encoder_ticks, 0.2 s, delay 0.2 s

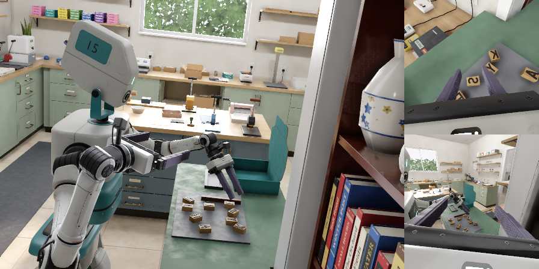R joints 21 59 49 112 -48 88 -8, 330 -317 1330, 47 88 -7, 87 -48 -13, 128. L joints 40 46 -28 105 -119 74 0, 585 221 968, 55 -38 -75, -56 -83 0, 56. Torso joints 373. Base. Camera 449 -1414 1704, -2 96 -29, 99 5 10
2283,2718,2602,3325,1501,3045,1952,128,2501,2569,1731,3246,696,2893,2048,56,373,0,0,2048

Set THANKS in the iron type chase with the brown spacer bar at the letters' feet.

2283,2718,2602,3325,1501,3045,1952,128,2465,2568,1724,3237,675,2853,2040,56,373,0,0,2048
